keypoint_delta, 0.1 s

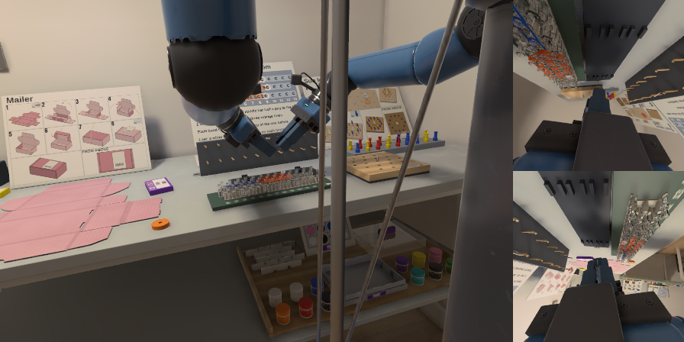R 56 146 720, -73 68 -3, 27 26 -93, 12. L 20 159 716, 64 68 36, -25 -26 93, 0. Base. Camera 250, -2 28 96, 100 8 0

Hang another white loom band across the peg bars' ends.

R499501500499501500499501500 L500500500500500500500500500 B500500500
